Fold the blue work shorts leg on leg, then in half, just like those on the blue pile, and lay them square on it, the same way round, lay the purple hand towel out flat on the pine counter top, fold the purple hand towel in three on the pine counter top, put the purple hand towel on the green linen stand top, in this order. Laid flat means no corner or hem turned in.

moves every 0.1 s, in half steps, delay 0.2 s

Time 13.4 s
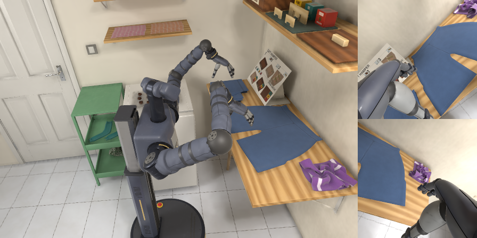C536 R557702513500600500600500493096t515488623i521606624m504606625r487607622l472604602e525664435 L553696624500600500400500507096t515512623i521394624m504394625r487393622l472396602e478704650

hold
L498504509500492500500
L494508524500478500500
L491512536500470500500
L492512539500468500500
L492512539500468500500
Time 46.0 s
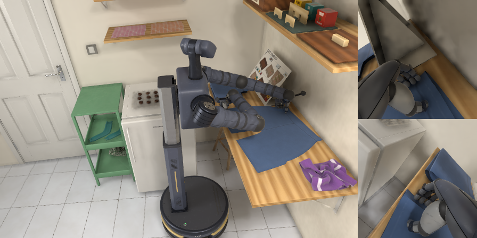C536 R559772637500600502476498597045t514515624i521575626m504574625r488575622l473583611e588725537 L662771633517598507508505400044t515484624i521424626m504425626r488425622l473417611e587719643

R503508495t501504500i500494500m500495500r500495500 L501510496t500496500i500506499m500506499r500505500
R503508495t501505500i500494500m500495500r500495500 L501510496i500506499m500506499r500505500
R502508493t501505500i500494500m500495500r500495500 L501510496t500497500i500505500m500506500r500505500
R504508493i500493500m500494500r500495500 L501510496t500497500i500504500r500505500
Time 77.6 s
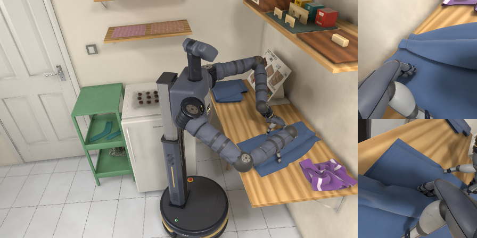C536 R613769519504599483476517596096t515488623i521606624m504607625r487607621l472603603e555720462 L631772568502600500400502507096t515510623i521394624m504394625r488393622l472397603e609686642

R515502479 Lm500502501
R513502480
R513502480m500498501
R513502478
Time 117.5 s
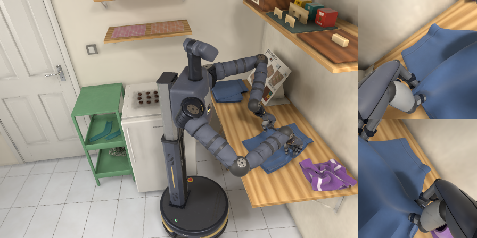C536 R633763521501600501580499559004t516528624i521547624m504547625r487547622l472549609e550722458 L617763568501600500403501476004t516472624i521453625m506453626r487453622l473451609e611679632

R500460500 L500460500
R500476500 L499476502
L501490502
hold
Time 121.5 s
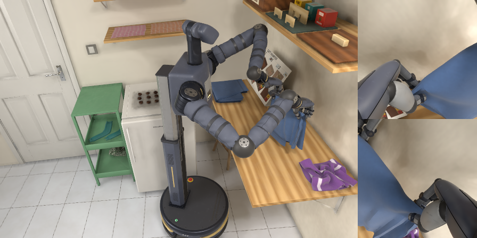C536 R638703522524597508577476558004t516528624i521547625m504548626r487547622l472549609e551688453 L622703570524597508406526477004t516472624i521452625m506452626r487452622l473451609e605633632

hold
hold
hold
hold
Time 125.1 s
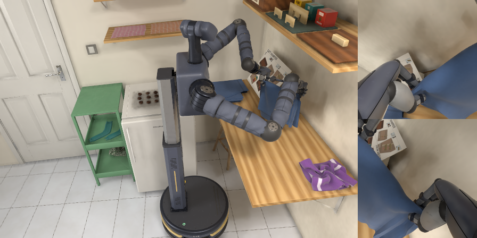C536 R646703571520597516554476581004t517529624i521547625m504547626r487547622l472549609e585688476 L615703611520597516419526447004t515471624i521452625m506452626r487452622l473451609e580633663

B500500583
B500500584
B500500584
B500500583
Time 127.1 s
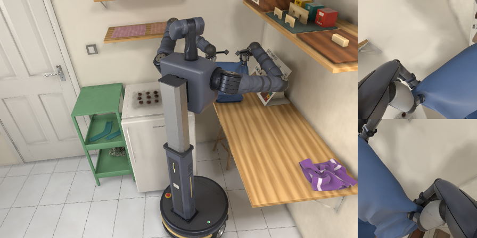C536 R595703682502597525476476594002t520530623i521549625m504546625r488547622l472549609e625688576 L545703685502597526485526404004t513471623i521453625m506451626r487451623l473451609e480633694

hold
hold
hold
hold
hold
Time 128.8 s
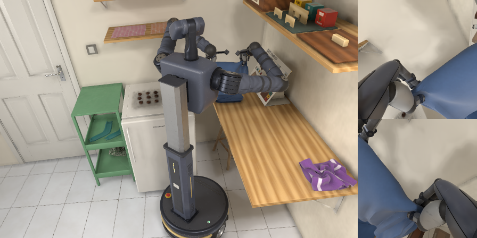C536 R595703682502597525476476594002t520531623i521549625m504546625r488547622l472549609e626688576 L545703685502597526485526404004t513471623i521453625m506451626r487451623l473451609e480633694

hold
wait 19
R505498497502504499500 L506498507502504499500
R511498495504508499500 L512498513502510499500
R513498494504512499500 L515498519502512499500
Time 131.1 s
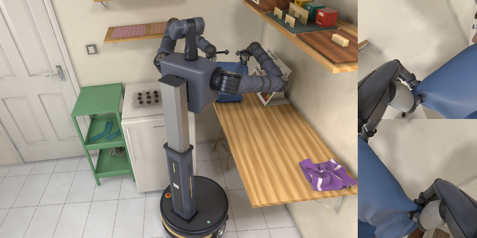C536 R595703682502597525476476594002t520531623i521549625m504546625r488547622l472549609e625688576 L545703685502597526485526404004t513471623i521453625m506451626r487451623l473451609e480633694

R515498496504516499500 L518498522504514499500
R517498495504518499500 L521500525506518498500
R517500495504520499500 L524500529506520498500
R519500495506522498500 L527498532506522498500
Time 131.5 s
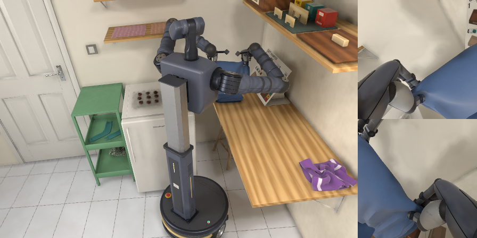C536 R598703681505596528484473595002t520531623i521549625m504546626r488547622l472549609e626689574 L548703689504596527477528407004t513471623i521453625m506451626r487451623l473451609e478634694

R519498495506522498500 L530498534506522498500e480502503
R521498494506524498500 L534498534505524497500e480502503
R521498494508526498500 L537496538505526497500e479506506
R522498496507528496500 L539498539505528497500e479512508
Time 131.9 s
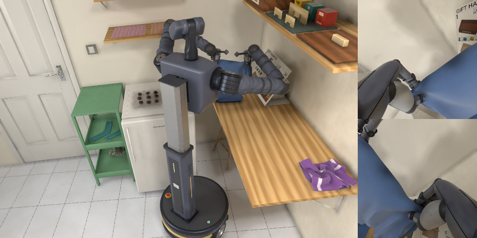C536 R602703680510595530498470595002t520531623i521549625m504547626r488547622l472549609e626690572 L554703696509595530463532412004t514471623i521453625m506451626r487451623l473451609e474635695

R520498497505528497500 L542498541507530496500e483514507
R518498497505530497500 L546498542507530494500e485514506
R518498497507530494500 L549496543507530494500e489518507
R518498497507530494500 L550498541507532494500e493518506
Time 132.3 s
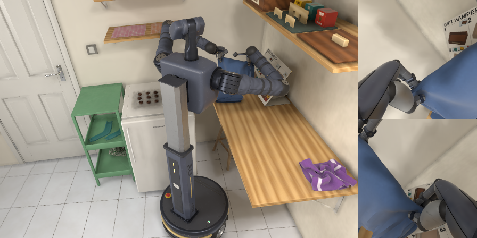C536 R607702679518593532517465592002t519531623i521549625m504547626r488547622l472549609e626692572 L564703705517593532447536423004t514471624i521453625m506451626r487451623l473451609e471637697

R516498500507532494500 L552498540507532494500e497514505
R515498500505532495500 L554496541506532492500i497521489e503516505
R515498502505532495500 L554496541504532493500
R514498505504532493500 L556498539504532493500
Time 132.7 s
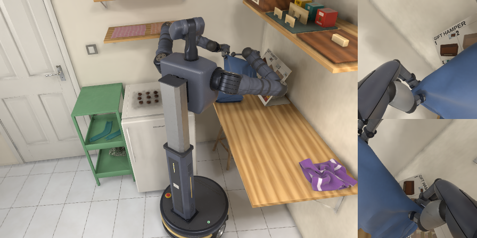C536 R612702679528591531536460584002t518531623i521549625m504547626r488547622l472549609e624695575 L575702714528591531433541439004t515471624i521452625m506451626r487452623l473451609e470640698

R512500505504530493500 L557496537504532493500
R512498505504530493500 L555498535504530493500
R510498506504530493500 L554498533504528491500
R508498508502528493500 L553498529504528491500
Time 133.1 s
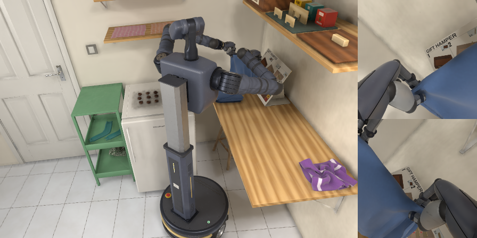C536 R615702680539588526552455573003t518531623i521549625m504548626r488547622l472549609e620696581 L587702722538589526422546457004t516471624i521452625m506451626r487452623l473451609e474644699

R506498509502526493500 L553496527502528493500
R506498509502524493500e482492534 L550496526502526493500
R506498509502524493500e482490534 L548494525502524493500
R506498509501522496500 L543498522502522493500
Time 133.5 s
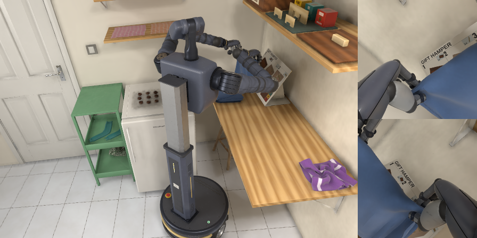C536 R618702682548586519564451559003t517531623i521549625m504548626r487547622l472549609e616696589 L599702729547586519417551475004t516471624i521452625m506451626r487452623l473451609e483647698

R504498509501520496500 L540496518502520493500
R504498509501518496500 L535498515500516494500
R504498509501516496500 L533496514501516496500e547538483
R504498507501514496500 L528498513501514496500e548546485
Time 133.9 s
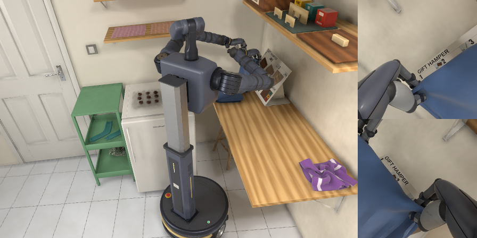C536 R620702683554584512571448548003t517531623i521549625m504548626r487547622l472549609e612694596 L609702733553584511417554490004t517471624i521452625m506451626r487452622l473451609e495650694

R502498506501512496500 L523498508501510496500e540540485
L514498505501506498500
R498498501 L502498501
hold
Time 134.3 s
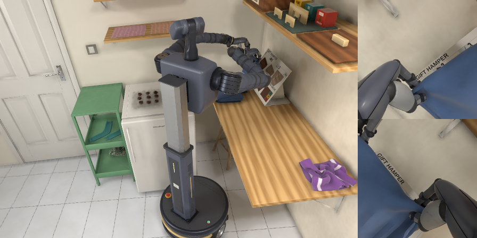C536 R621702685557582506574445539003t517531623i521549625m504549626r487547622l472549609e608694601 L615702735557582506418557499004t517471624i521452625m506451626r487452622l473451609e505658691

hold
hold
hold
hold
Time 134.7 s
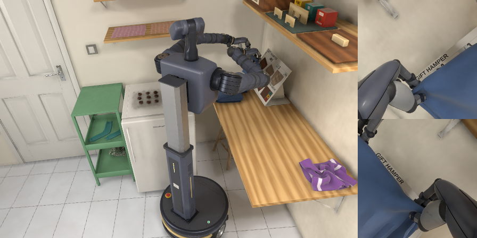C536 R621701685557582506574445539003t517531623i521549625m504549626r487547622l472549609e608694601 L616702736557582506418557500004t517471624i521452625m506451626r487452622l473451609e506659690

L498496499
hold
hold
hold
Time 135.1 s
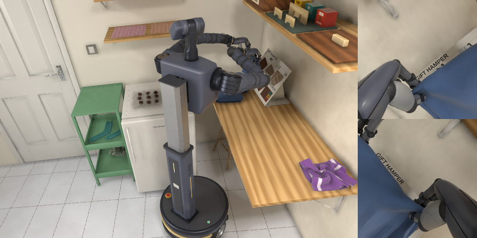C536 R621702685557582506574445539003t517531623i521549625m504549626r487547622l472549609e608694601 L616702736557582506418557500004t517471624i521452625m506451626r487452622l473451609e506659690

hold
hold
hold
hold
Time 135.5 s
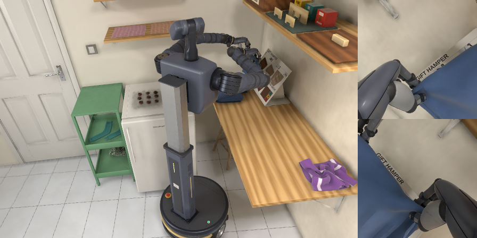C536 R621701685557582506574445539003t517531623i521549625m504549626r487547622l472549609e608694601 L616701736557582506418557500004t517471624i521452625m506451626r487452622l473451609e506659691

hold
hold
hold
hold
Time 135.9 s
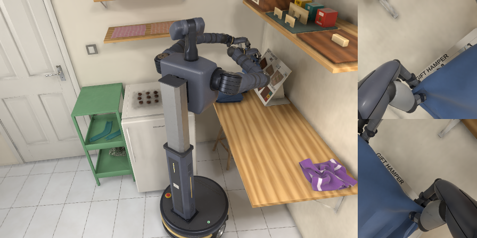C536 R621701685557582506574445539003t517531623i521549625m504549626r487547622l472549609e608694601 L616701736557582506418557500004t517471624i521452625m506451626r487452622l473451609e506659691

hold
hold
hold
hold
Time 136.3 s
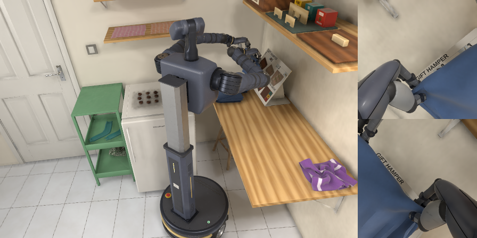C536 R621702685557582506574445539003t517531623i521549625m504549626r487547622l472549609e608694601 L616701736557582506418557500004t517471624i521452625m506451626r487452622l473451609e506659691

hold
hold
hold
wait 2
R498512499501502502500 L498512499
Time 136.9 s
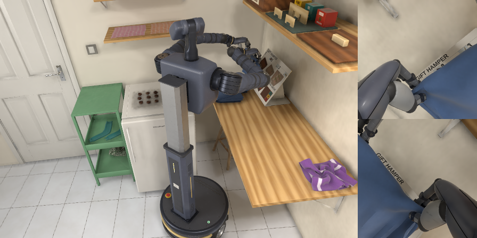C536 R621702685557582506574445539003t517531623i521549625m504549626r487547622l472549609e608694601 L616701736557582506418557500004t517471624i521452625m506451626r487452622l473451609e506659691

R493526498499502504500 L496526499499500502500
R491532498499500504500 L494532500499500504500e495522503
R491532498499500504500 L492530500e491520506
R484534496501500504500 L483536498499500502500
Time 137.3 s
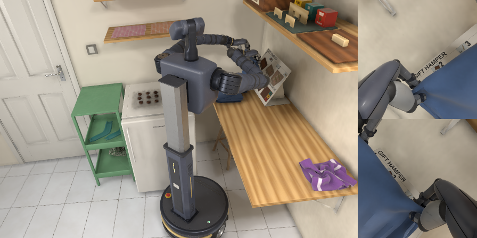C536 R620705685556583505575447539003t517531623i521549625m504549626r487547622l472549609e607695601 L615705735556583505417556500004t517471624i521452625m506451626r487452622l473451609e506661691

R474538496501500504500 L476538496499500504500
R472538497499500504500 L472538497
R472538497 L472538497501500504500
R470536496499500504500 L470538496499500504500
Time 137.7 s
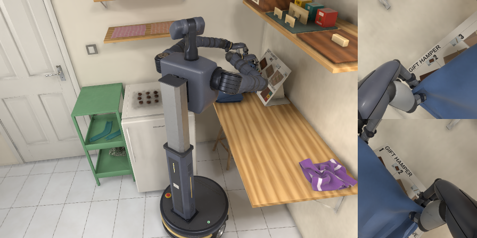C536 R616713685553584505577449539003t517531623i521549625m504549626r487547622l472549609e605699600 L611713735554584505416554499004t517471624i521452625m506451626r487452622l473451609e503664692

R466536497e488516501 L467534494499500504500
R466534497499498504500 L466534497
R464534495 L464534495499500504500
R464534495499500504500 L464534495
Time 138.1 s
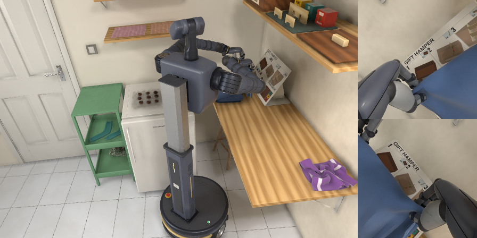C536 R610720684551586505578451539003t517531623i521549625m504549626r487547622l472549609e602703601 L606720735552585505414552499004t517471624i521452625m506451626r487452622l473451609e497666695

R464534495499500504500 L464534495501502504500
R464536495499500504500 L464538495499502504500
R462536498501500504500 L464536497499500504500
R464536497499500504500 L464534497499500504500
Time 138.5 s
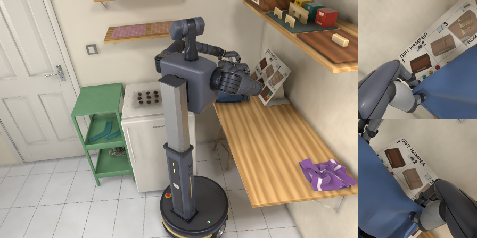C536 R602729683548587504579454540003t517531623i521549625m504549626r487547622l472549609e598708601 L597729734549587505413549499004t517471624i521452625m506451626r487452622l473451609e490668698

R464534495499500504500 L464534495499500504500
R464534495 L464536495499500504500
R464534495501500504500e482514503 L464536495
R462534496499498504500 L464534497501500504500
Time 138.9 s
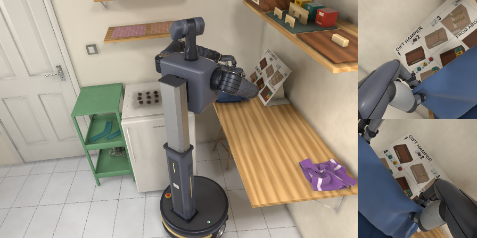C536 R594737683546589504581457540003t517531623i521549625m504548626r487547622l472549609e593712601 L589737733546588504411547499004t517471624i521452625m506451626r487452622l473451609e484671700

R464532497499498504500 L464532495499500504500
R464532497499500504500 L464530495499500504500
R464530495499500504500e481506507 L464530495499500504500
R464528495499500504500e490494511 L464530497
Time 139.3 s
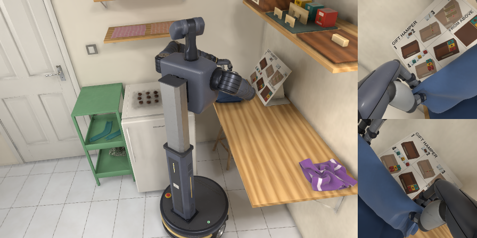C536 R586744682543590504581459541003t517531623i521549625m504548626r487547622l472549609e589715602 L581744732544590504410544498004t517471624i521452625m506451626r487452622l473451609e477674701

R466526497e493490512 L466528497499500504500
R466526497499500504500e491492513 L466526497
R466524497e486500508 L466526497501500504500
R468522496499500504500e481508505 L468524496499502504500
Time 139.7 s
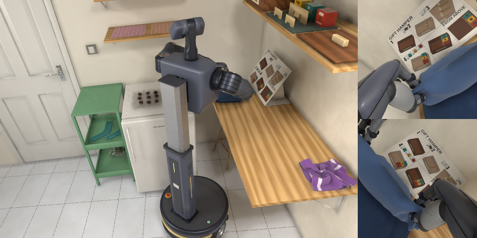C536 R578751681541591504582461541003t517531623i521549625m504548626r488547622l472549609e586715604 L574750731542591504409542498004t517471624i521452625m506451626r487452622l473451609e472676701

R468520496500498506500 L470518496499502504500
R470518498 L470516496499500504500
R470516498501500504500 L470516496499500504500
R470512498 L470514498
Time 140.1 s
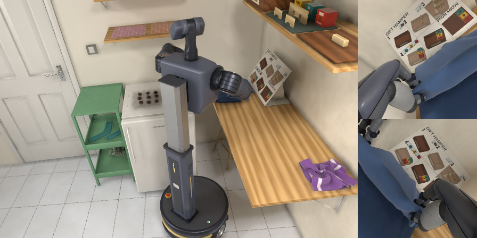C536 R571755681538592504583464542003t517531623i521549625m504548626r488547622l472549609e583716605 L567755731539592503408539499004t517471624i521452625m506451626r487452622l473451609e467677701

R472510497 L472512497501500502500
R472510497 L474510496
R474510496 L474510496
R478508495 L479508497
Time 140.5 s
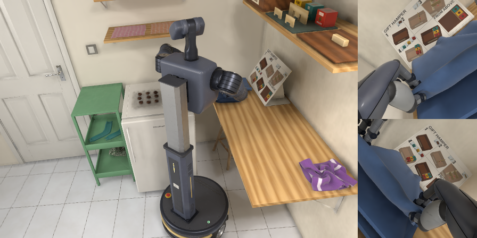C536 R565758680537593504584465542003t517531623i521549625m504548626r488547622l472549609e578718606 L561758730538593504407538498004t517471624i521452625m506451626r487452622l473451609e463678701

R479504497 L481506497
R481502499 L481504497
R483502498 L481504499
R489502499
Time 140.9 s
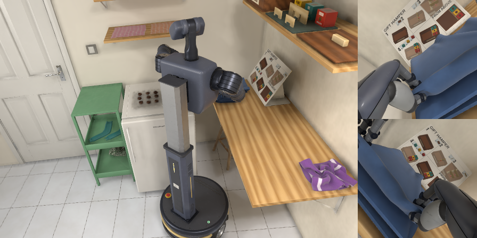C536 R560760680537593504584465542003t517531623i521549625m504548626r488547622l472549609e574719606 L556760729538593504407538499004t517471624i521452625m506451626r487452622l473451609e459679701

L496502499
hold
hold
R495500505 L495500505
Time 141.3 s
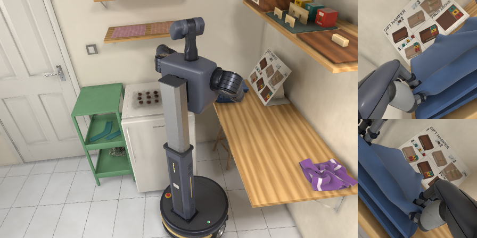C536 R559760680537593504584465542003t517531623i521549625m504548626r488547622l472549609e573720606 L554760729538593504407538499004t517471624i521452625m506451626r487452622l473451609e457679701

R493498512 L493500512
R491498515 L492500517
R493500514 L494500516
R497500511
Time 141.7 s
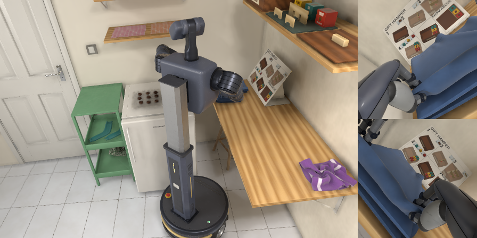C536 R558760681537593504584465542003t517531623i521549625m504548626r488547622l472549609e572719607 L554760731538593504407538499004t517471624i521452625m506451626r487452622l473451609e457679701

hold
hold
hold
Rt502532487i497479490m501490494r500502500l500501500 L499502502t502466486i497519490m499511493r500499500l499499500
Rt501518494i499495497m500503498r499513502l497510502 L499500502t500480494i499503498m498497498r499488501l498492502
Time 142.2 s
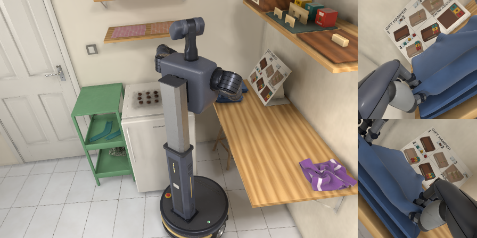C536 R557760683537593504584465542003t517531623i521549625m504548626r488547622l472549609e570719608 L553760732538593504407538499004t517471624i521452625m506451626r487452622l473451609e457679701

Rt499494501i500520502m499524502r498530503l497524502 Lt498505500i500479502m498479500r499472501l498477502
R500500500t498478501i500534500m500530500r500535500l500532500 Lt498521501i500469501m498471500r500468500l501470501
Rt499474501i499531499m501526499r501523498 Lt498526501i499468499m499475499r501481499l502473498
Rt499483500m501514498r501511498l502512498 Li499481498m500484499r502490498
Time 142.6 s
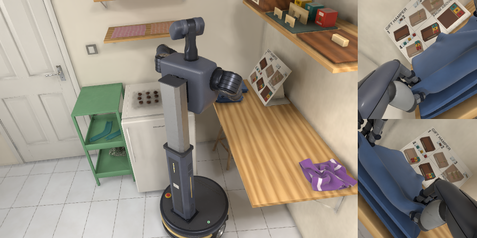C536 R557760683537593504584465542017t516530624i521560627m503563627r486568624l469566612e570719608 L553760733537593504407537498017t516471623i521440627m504438626r486433624l470435612e457679701

Rt500495500i500505499m500507499r501503499l502506498 Lt500505500i500494499r501495499l501493498
Ll500497499
Rt500501500
Lt500499500
